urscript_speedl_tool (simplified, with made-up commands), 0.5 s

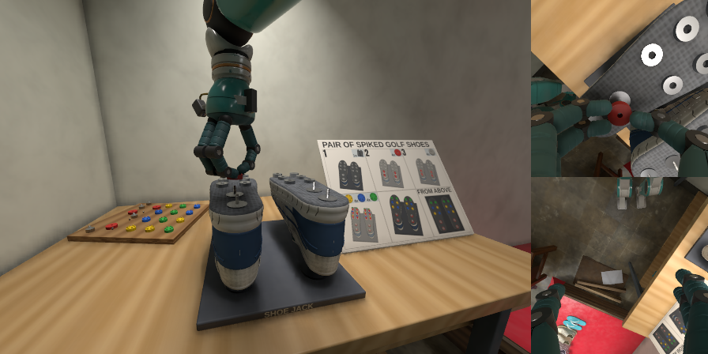R 325 -88 12, 0 100 0, -69 0 72, 126, tips 0 -75 146, 12 74 147, -12 74 147. L -52 57 296, 0 100 0, 51 1 86, 18, tips 0 19 130, 12 -16 131, -12 -16 131. Base. Head 46 11. Camera 258, 0 19 98, 100 0 0

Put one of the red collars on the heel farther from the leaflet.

right: speedl(in_tool([0.000, 0.000, 0.000, 0.00, 0.00, 0.00]), a=5)
right: rq_move(0)
right: set_thumb([0.000, 0.000, 0.000])
right: set_index([0.000, 0.000, 0.000])
right: set_middle([0.000, 0.000, 0.000])
left: speedl(in_tool([-0.001, 0.001, 0.030, 0.00, 0.00, 0.00]), a=5)
left: rq_move(248)
left: set_thumb([0.000, 0.000, 0.000])
left: set_index([0.000, 0.000, 0.000])
left: set_middle([0.000, 0.000, 0.000])
set_base([0.000, 0.000, 0.000])
set_head([0.00, 0.00])
